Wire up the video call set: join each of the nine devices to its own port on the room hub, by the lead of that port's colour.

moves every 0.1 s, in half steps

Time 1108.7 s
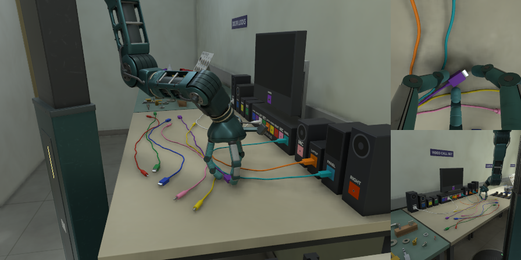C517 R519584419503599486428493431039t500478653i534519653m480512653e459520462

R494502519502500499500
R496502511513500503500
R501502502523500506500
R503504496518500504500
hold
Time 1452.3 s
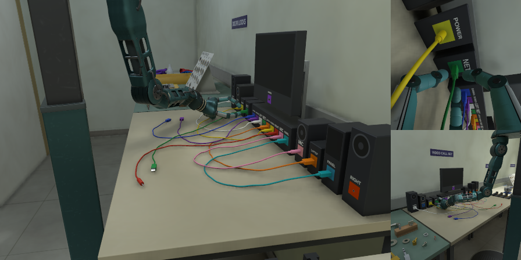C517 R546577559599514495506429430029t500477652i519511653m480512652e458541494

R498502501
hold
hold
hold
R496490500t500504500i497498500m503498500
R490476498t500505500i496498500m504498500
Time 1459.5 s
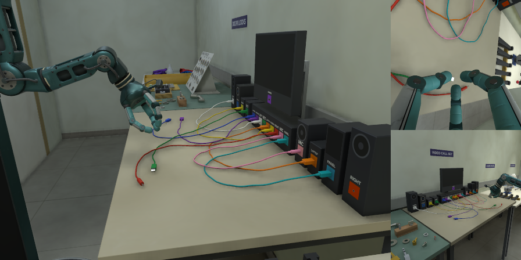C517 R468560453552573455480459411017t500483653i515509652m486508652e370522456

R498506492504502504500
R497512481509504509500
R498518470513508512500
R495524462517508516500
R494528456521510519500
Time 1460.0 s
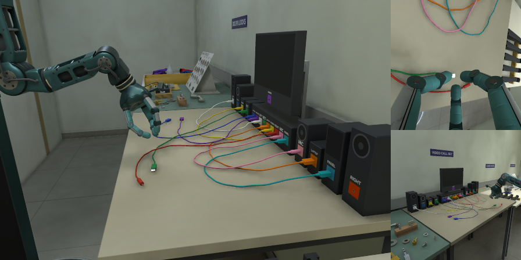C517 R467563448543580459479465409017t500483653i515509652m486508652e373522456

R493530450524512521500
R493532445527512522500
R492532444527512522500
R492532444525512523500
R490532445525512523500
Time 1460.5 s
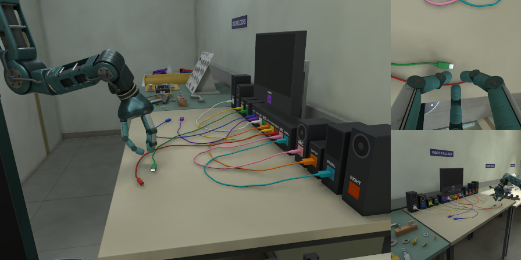C517 R464571436525593474475481405017t500483653i515509652m486508652e384521451

R489532447527512522500
R490530449524512521500
R490524454521510519500
R492520462519508515500
R493516472514506511500
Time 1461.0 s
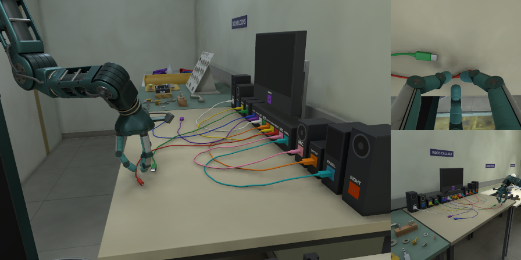C517 R461578423505600494468496406017t500483653i515509652m486508652e396516440

R495512480509504509500
hold
R499504498
R500502500
hold
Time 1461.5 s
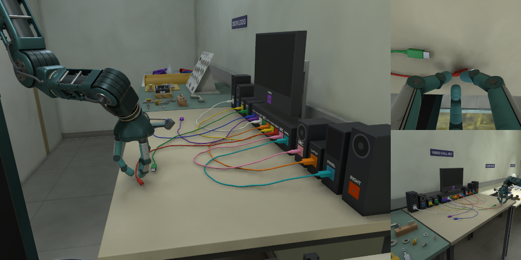C517 R460580420500600500465500406017t500483653i515509652m486508652e398514437

Ri506504500
Ri506503499
Ri506503499
Ri507504500
Ri508505501
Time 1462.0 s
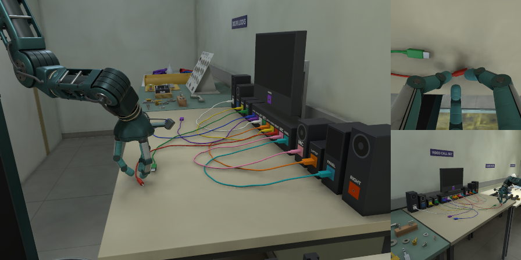C517 R460580420500600500465500406024t500483653i523514652m486508652e398514437

Ri509505501
Ri509505501
Ri508504500
hold
hold
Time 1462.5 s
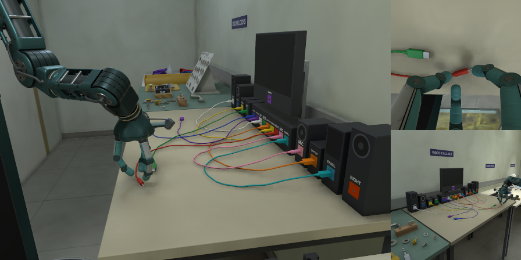C517 R460580420500600500465500406032t500483653i534520653m486508652e398515437

hold
R499506503500510500500
R497512504499522498500
R497514504497526499500
R497514504497526499500
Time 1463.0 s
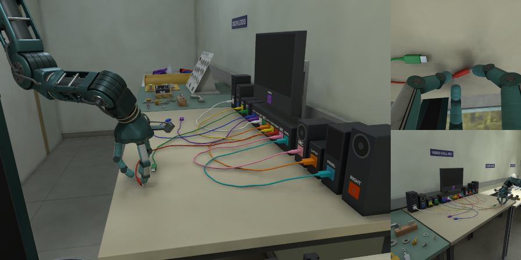C517 R460582420500600499452499412033t500483653i535520652m486508652e396516439

R499514503499516498500
R499516503499506498500
R500512500
R502510499
hold
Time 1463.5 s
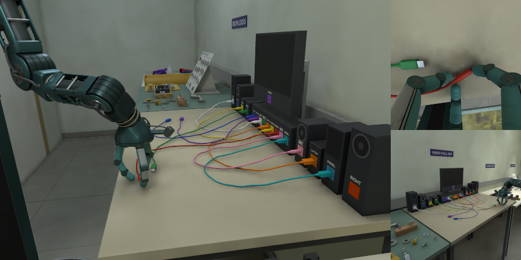C517 R460584420501600498448499415033t500483653i535520652m486508652e394517440

R500506500
hold
hold
Ri500500501
hold
Rt500507500m506497500
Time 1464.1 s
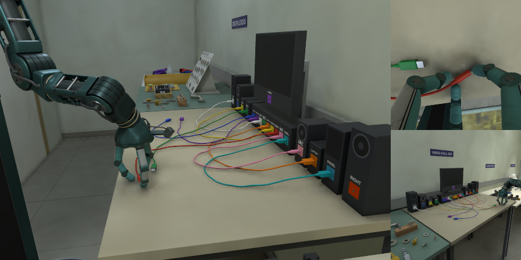C517 R460585421501600498448499415033t500483653i535520653m486508652e394517440

Ri499500500
Ri499500499m506497500
Rm504498500
Ri499500498m503498500
Rt500502499m504498500
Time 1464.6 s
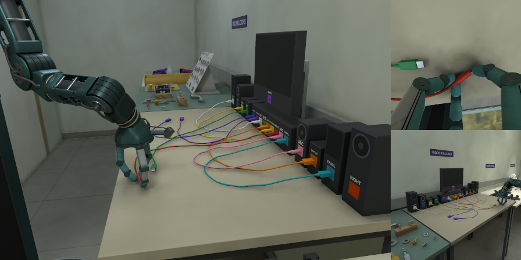C517 R460585421501600498448499415024t500489653i535520652m492505653e394517440

hold
Ri500500501m503498499
Ri500500502m502499498
Rt500499500m500500499
hold
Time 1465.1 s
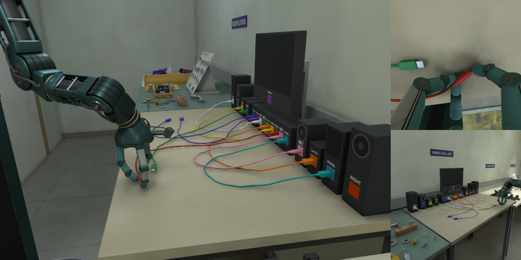C517 R460585421501600498448499415022t500490652i535520653m494504652e394517440

Rm499500500
hold
Rt500501500i500500499
R499502503494500496500
R499500503486500494500i500500499
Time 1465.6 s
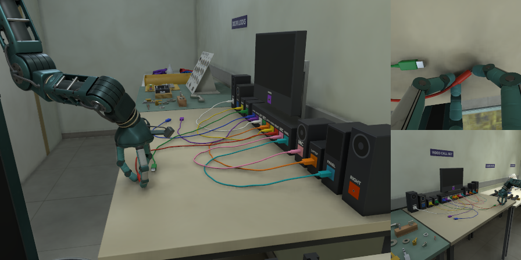C517 R460585421502600497448498415023t500490652i535520652m493504652e393517441

R497500504478500488500
R497502504472500485500
R496502506469500482500i500500501
R496502506469500482500
R496502506469500482500
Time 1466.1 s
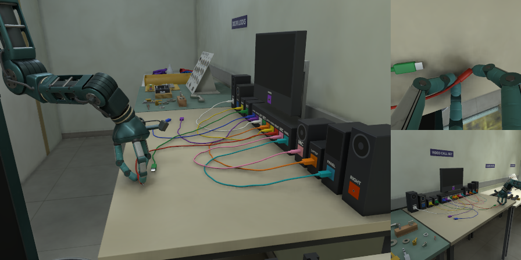C517 R459584421515595473447485417023t500490652i535520653m493504652e382521449

R497504504470500484500
R497504504470500484500
R498504505470500484500
R496504506469500482500t500499500
R497504504469500482500
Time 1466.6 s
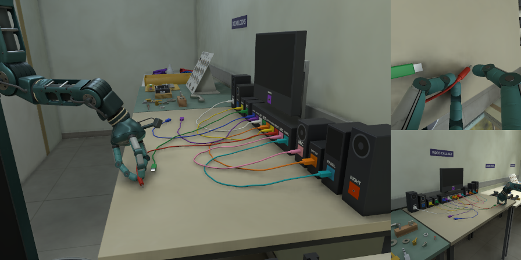C517 R459584422528581448443470423023t500490652i535520653m493504652e370522455

R497506504470500484500
R497506504470500484500
R497506504470500484500t500501500
R497506504471498483500
R498506505474498484500
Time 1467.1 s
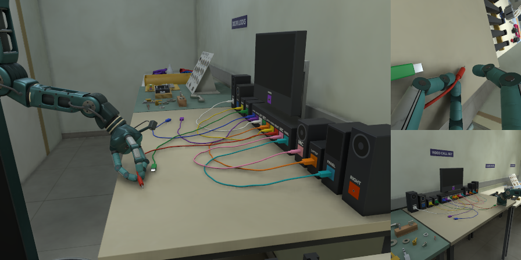C517 R459584422537561430438460432023t500489653i535520653m493504652e364522456

R498504505478500487500
R499502503487500493500
hold
hold
hold
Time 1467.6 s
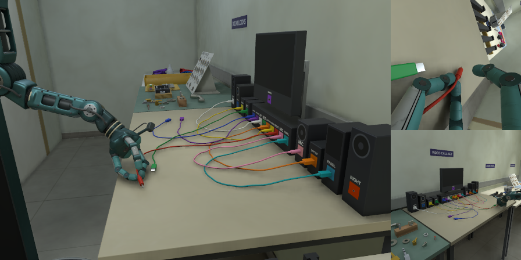C517 R459584422542549423435457437023t500490653i535520653m493504652e363522456

Rt500502500i494496500m502499499
Ri495497502
Ri495497502
Ri494497502m503498498
Ri494497502m504498497
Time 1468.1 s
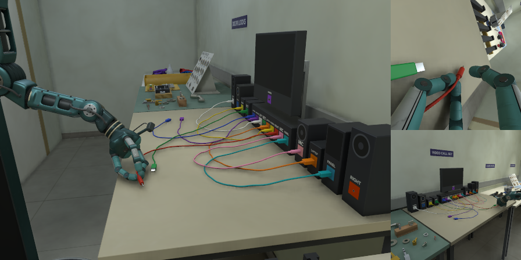C517 R459584422542549423435457437018t500491653i530517655m493504652e363522456

Ri494497502m505497496
Ri493496501m501499499
Ri491495499m499501501
Ri490494498
Ri490494497
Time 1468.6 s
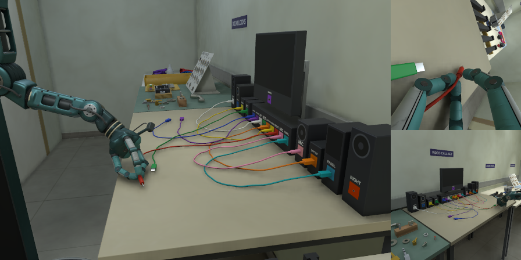C517 R459584422542549423435457437007t500491653i519511656m496503650e363522456

Ri490494497
hold
Ri492495497
Rt500502499i490494496
Rt500503498
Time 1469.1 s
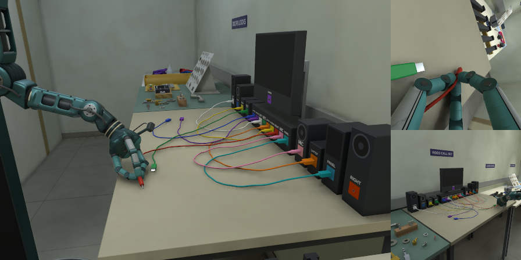C517 R459584422542549423435457437002t500491653i511506654m494503651e363522456

Rm500500501
Rt500505497
R500500500t500506497
R500494500
R500486500
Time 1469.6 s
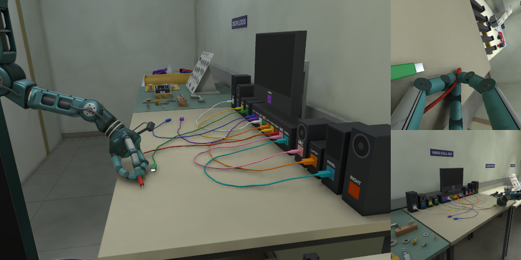C517 R459583422542549423435457437002t500491653i510506654m494504652e363522456

R500482500
R500482500
R500482500
R500486500
hold
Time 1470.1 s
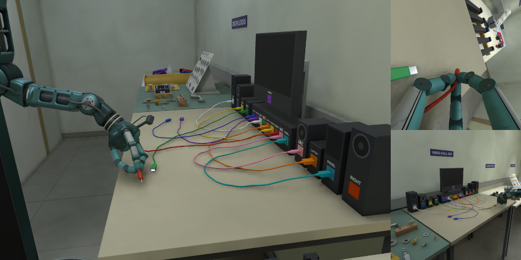C517 R459578422542549423435457437002t500491653i510505654m494504652e361522456

hold
hold
R500488500
R500472500
R500454500
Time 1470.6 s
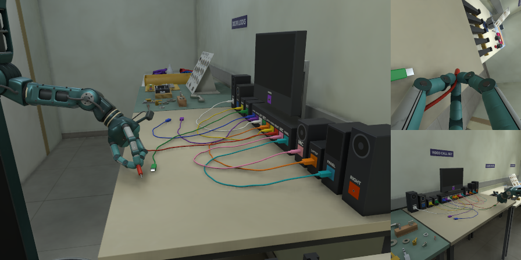C517 R459574422542549423435457437002t500491653i510505654m494504652e360522456

R501448497498498501500
R507460487496488500500
R512482476495476498500
R515496468492468497500
R513500464492466497500
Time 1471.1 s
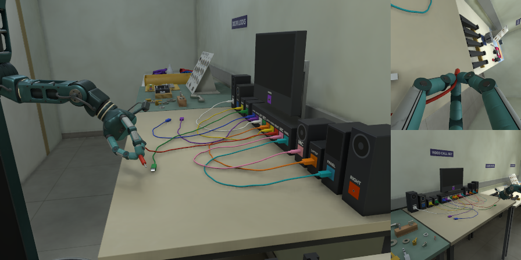C517 R462567417555545430447454428002t500491653i510505654m494504652e357522457

R513502464491464496500
R514504466490464494500
R515504468490464494500
R515504468490464494500
R512504471492466493500
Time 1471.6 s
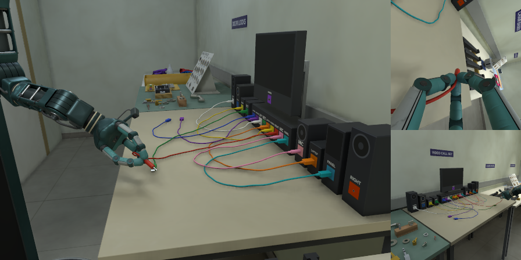C517 R466567409577537448469451419002t500491653i510505654m494504652e361522460

R509506473494472492500
R505506479495478494500
R504504485496482496500
R503502492
hold
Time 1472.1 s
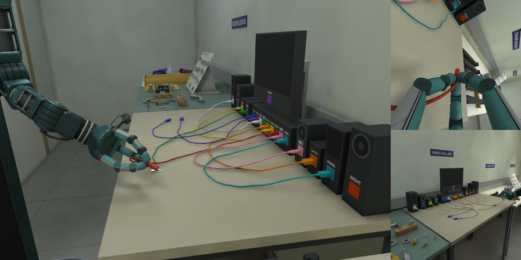C517 R467568405586532460480449416002t500491653i510505654m494504652e367522456

hold
hold
B503500500
B510500500
B522500500
B534500500
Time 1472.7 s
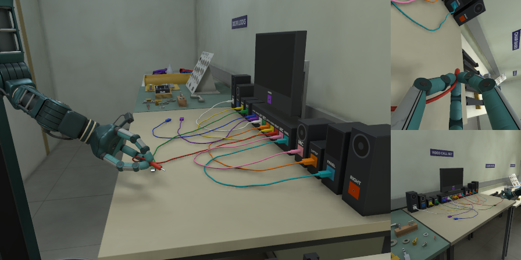C517 R470567405586532460480449416002t500491653i510505654m494504652e371522456

B545500500
B553500500
B560500500
R502502499 B565500500
B567500499
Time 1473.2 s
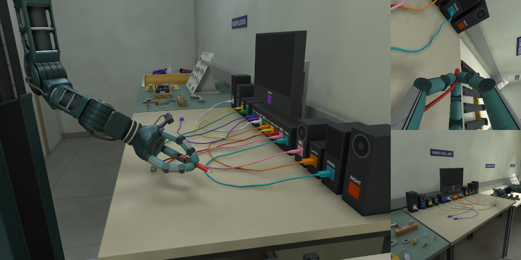C517 R499568402586532460480449416002t500491653i510505654m494504652e399522452

B568500499
B567500500
B564500500
B557500500
B550500500
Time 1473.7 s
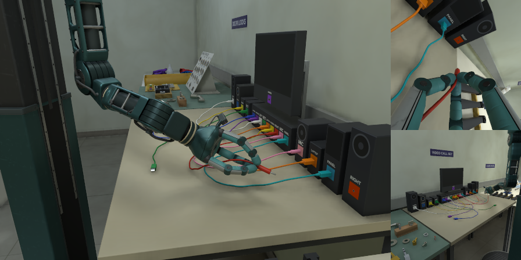C517 R531568398586533460480449416002t500491653i510505654m494504652e433522448

B541500500
B530500500
B518500500
hold
R494500501499498498500
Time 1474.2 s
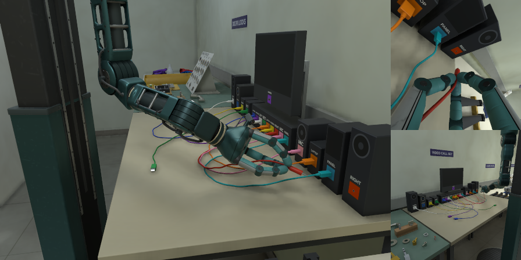C517 R547568395585533460480449416002t500491653i510505654m494504652e447522446

hold
hold
R502502499
hold
hold
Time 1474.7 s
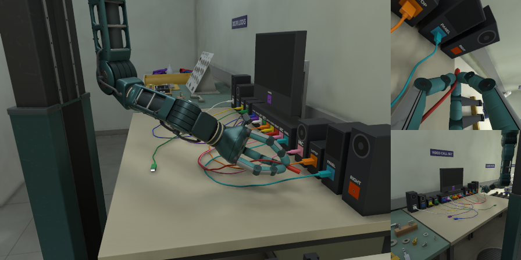C517 R547568396586532460480449416002t500491653i510505654m494504652e446522446

hold
hold
hold
hold
R502502499e496510502
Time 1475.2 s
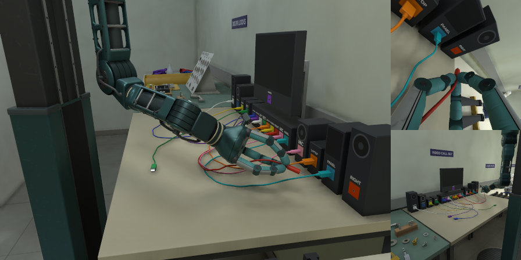C517 R546567396586532460480449416002t500491653i510505654m494504652e446522446

Re496518504
R500500500e496524504
Re496526504
Re494532505
Re496536504
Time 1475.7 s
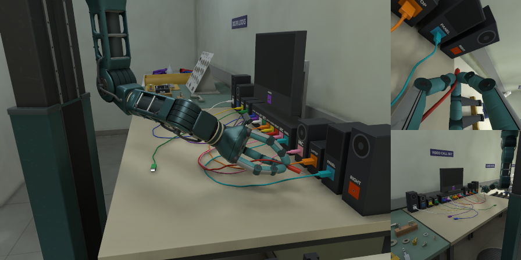C517 R546567395586532460480449416002t500491653i510505654m494504652e445529447

Re496540504
Re497542504
R500500500e496544502
Re498544501
Re500544500
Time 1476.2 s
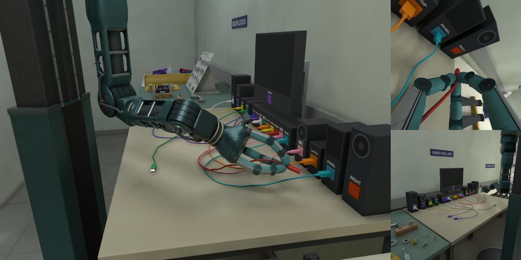C517 R546567396586532460480449416002t500491653i510505654m494504652e445540448

Re502544499
Re504542498
Re503538496
Re503534496
Re503528496
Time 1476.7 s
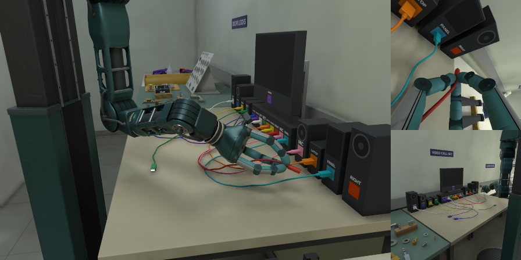C517 R546567396586532460480449416002t500491653i510505654m494504652e445550448

R500504500e503524496
Re503518496
hold
hold
hold
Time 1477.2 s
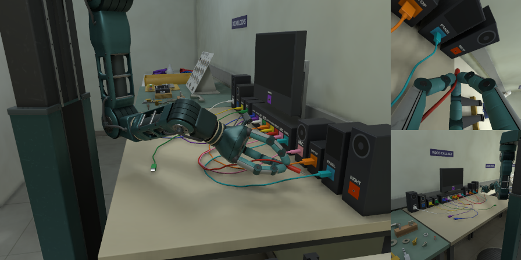C517 R546567396586532460480449416002t500491653i510505654m494504652e446554447

hold
R504504494499494498500
R505504488496488497500
R508504480495480498500
R509502473494476496500
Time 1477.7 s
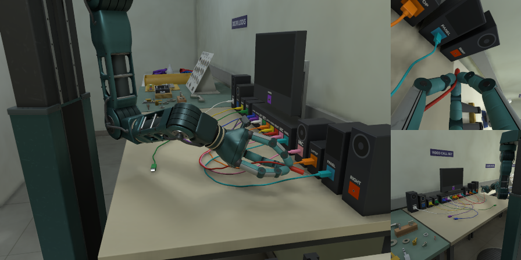C517 R548568393590530469488447416002t500491653i510505654m494504652e448554444

R511500468493470495500
R510502466493466495500
R513502464491466496500
R518502464490466494500
R526502467492464493500
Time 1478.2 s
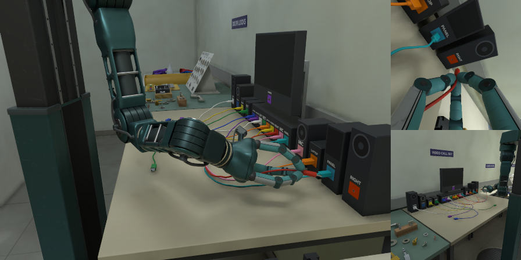C517 R552567385597523495510441420002t500491653i510505654m494504652e459551429

R531504469493464495500
R533508472492468497500
R531512478492474497500
R528520488495482498500
R525528496498490501500
